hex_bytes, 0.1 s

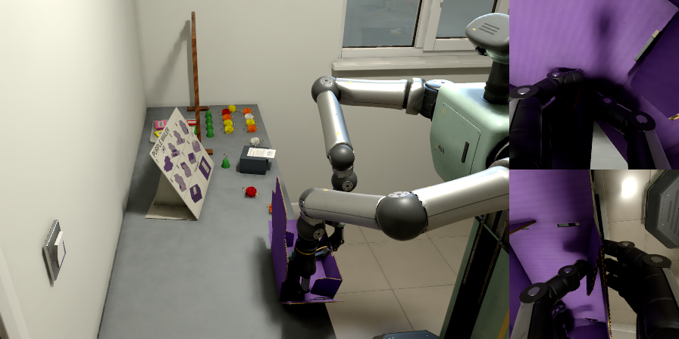R 230 933 1179, -21 98 -7, 98 21 3, 13, tips 0 -15 144, 23 15 146, 0 16 146, -23 18 146. L 131 961 999, -12 99 1, 46 6 -89, 0, tips 0 -1 141, 23 -21 145, 0 -16 146, -23 -19 146. Base. Camera 981, 1 49 87, 100 -1 0

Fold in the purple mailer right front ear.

8387E27F97FB7B8807B5B8007AF80180084A7FC8008457FC80084C802800800800800800800FFF800800800800800800800800800800800800800800800
